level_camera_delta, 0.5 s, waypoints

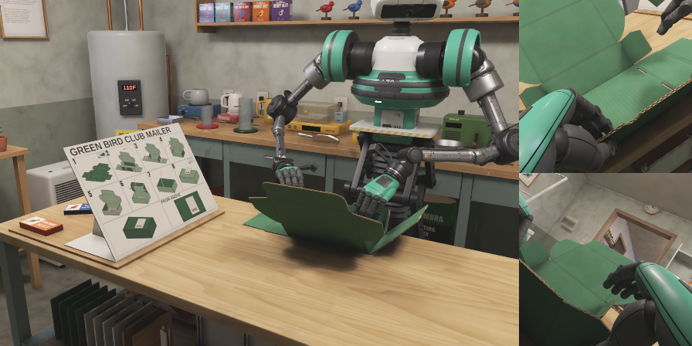R 114 449 1294, 7 64 -77, 4 -77 -64, 79, tips 15 -1 124, 21 93 125, 4 93 125, -12 94 122, -28 95 107. L 294 482 1240, -33 94 11, 64 13 76, 0, tips 15 -39 123, 21 -53 125, 3 -52 125, -12 -50 121, -27 -51 109. Base. Camera 522, 0 28 96, 100 0 0

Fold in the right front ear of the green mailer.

R538491453500477500497t500503501i501501500m500499500r500500500l500500500 L501503501501500499500t500477490i499513494m502509496r501504498l500500500 B500500500
